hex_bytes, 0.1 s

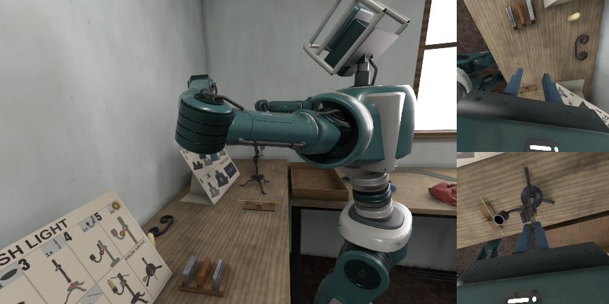R 160 269 1101, -2 100 -2, 32 3 95, 11. L -75 176 647, 1 100 -1, -74 1 67, 40. Base. Camera 498, -2 25 97, 100 7 0

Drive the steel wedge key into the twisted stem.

8007FF814800800800FFF800800800800800800A1E800800800
